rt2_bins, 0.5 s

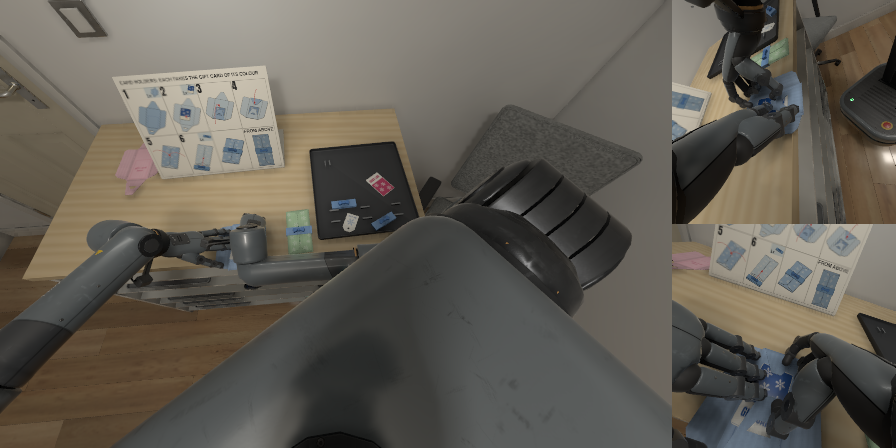R 491 0 867, 15 31 -94, 79 -61 -8, 33, tips 17 13 111, 27 80 113, 6 44 75, -13 40 66. L 501 138 878, 3 25 -97, 1 97 25, 46, tips 71 -87 87, 34 -146 93, 6 -154 100, -22 -148 93. Base. Camera 99 -38 1529, 36 -28 -89, -61 -79 0

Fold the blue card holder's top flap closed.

0 128 128 128 128 128 128 164 128 128 128 128 130 128 128 128 128 128 128 128 128 128 127 128 128 128 127 128 128 128 128 128 128 128 127 127 128 128 128 128 128 128
